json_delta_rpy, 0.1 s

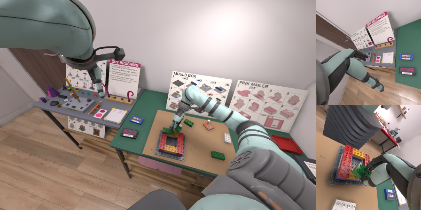R 365 -347 109, 0 1 -100, -27 96 0, 27, tips 13 19 104, 18 58 105, 3 60 105. L 475 -44 397, 0 0 -100, -100 0 0, 81, tips 13 10 103, 18 -89 104, 3 -90 105. Base. Camera 121 -47 600, 62 -41 -67, -52 -85 5

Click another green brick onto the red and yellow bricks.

{"right": {"position": {"x": -5.7, "y": -2.3, "z": 0.6}, "rotation": {"roll": -0.2, "pitch": 0.1, "yaw": 6.8}, "grip": 0.16}}
